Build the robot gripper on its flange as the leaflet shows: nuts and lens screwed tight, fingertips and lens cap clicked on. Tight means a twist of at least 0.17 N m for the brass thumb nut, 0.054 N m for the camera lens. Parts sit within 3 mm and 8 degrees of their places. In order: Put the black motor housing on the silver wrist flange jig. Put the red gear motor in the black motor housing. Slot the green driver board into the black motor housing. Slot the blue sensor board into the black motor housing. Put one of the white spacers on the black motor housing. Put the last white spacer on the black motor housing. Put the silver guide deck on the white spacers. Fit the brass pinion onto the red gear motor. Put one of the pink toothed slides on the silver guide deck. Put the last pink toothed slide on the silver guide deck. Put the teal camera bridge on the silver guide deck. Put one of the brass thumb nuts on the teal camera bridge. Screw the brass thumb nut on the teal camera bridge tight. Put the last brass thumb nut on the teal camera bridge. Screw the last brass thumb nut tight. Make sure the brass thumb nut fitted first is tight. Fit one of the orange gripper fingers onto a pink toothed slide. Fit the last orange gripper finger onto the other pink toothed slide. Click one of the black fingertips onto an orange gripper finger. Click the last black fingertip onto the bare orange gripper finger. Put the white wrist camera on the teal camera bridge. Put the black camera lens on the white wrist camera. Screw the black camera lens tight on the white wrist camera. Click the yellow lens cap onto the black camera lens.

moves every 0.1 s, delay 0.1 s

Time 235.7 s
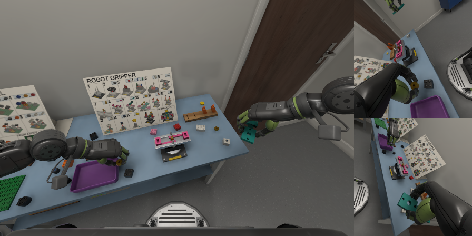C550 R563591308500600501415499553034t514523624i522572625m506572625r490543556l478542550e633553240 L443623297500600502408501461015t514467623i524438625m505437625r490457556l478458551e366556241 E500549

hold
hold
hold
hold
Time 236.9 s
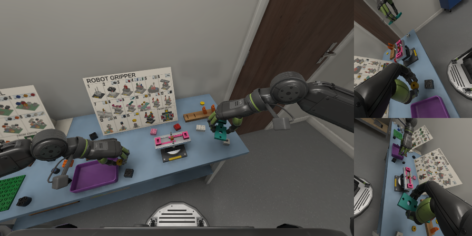C550 R534597314500600500403500522034t514523624i522572625m506572625r490543556l478542550e620557274 L443623297500600502408501461015t514467623i524438625m505437625r490457556l478458551e365556240 E500549

R449507509501484500500
R449508509500483501500
R450507509500483501500
R451507509500483500500
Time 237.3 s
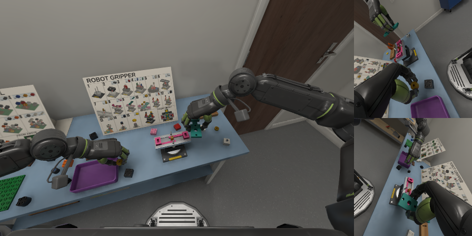C550 R512600319499600500400499497034t514523624i522572625m506572625r490543556l478542550e602559294 L443623297500600502408501461015t514467623i524438625m505437625r490457556l478458551e366556240 E500549

R455510508501485500500
R461514507501486501500e458506521
R477516504500492501500e474507511
R492515501
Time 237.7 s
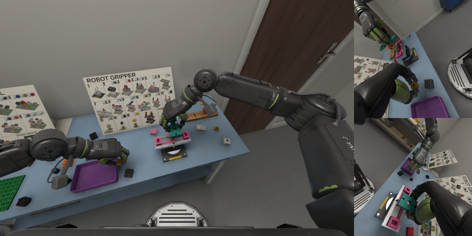C550 R494606323499600500403499475034t514523624i522572625m506572625r490543556l478542550e585563303 L443623297500600502408501461015t514467623i524438625m505437625r490457556l478458551e366556240 E500549

R500511499501500500500 Lt503473489i497516494m501515494
R501506499
R501502499
hold
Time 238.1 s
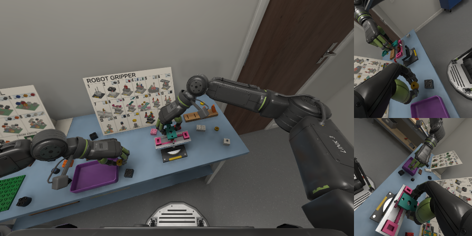C550 R493610323500600500403500474034t514523624i522572625m506572625r490543556l478542550e584565303 L443623297500600502408501461015t513467623i524438625m507437625r490457556l478458551e366556240 E500549

hold
hold
hold
hold
